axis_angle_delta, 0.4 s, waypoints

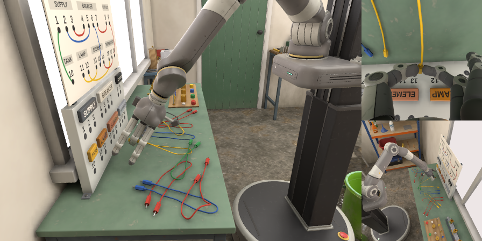R 745 176 74, 51 -11 -85, 23 97 2, 5, tips 0 -18 159, 30 103 172, 0 11 161, -30 100 175. Camera 623 925 479, -5 -91 -41, -100 8 -4

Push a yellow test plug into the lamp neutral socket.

position: 3.4 6.7 -1.6; rotation: -0.28 0.06 0.96 9.6; gripper: 0.0; thumb: 0.0 2.0 -1.3; index: 0.0 -0.7 0.4; middle: 0.0 -2.9 -2.1; ring: 0.0 0.1 -0.1
